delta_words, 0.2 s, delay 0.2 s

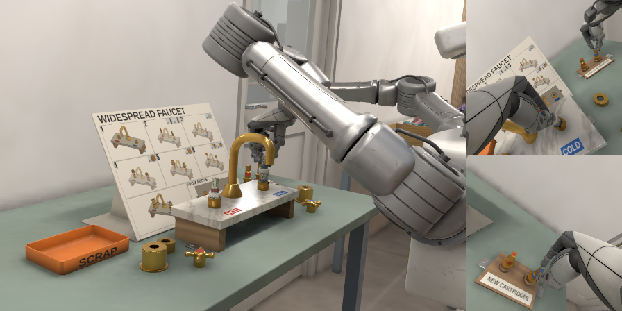R 105 346 1607, -3 100 3, -78 -5 62, 6, tips 16 35 135, 16 67 136, 7 47 80, -11 43 72. L 93 274 1279, -4 100 3, 81 5 -58, 1, tips 16 -37 135, 17 -60 136, 7 -49 68, -11 -47 61. Base. Camera 428, 1 21 98, 100 -5 0

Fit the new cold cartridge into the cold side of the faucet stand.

R down 17 tipaway 0 close 6t500504500i501492500m500500501r500500500 L left 24 up 51 near 6 close 1t501486496i502513495m500500500r500500500 B500500500
